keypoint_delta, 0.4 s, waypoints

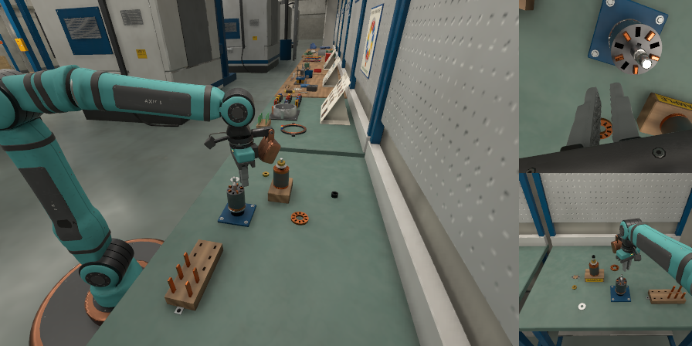R -59 391 594, 0 100 1, -30 -1 95, 12. Camera 555, -2 52 85, 100 3 0

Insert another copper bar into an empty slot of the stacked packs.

R428526403514500508485500489
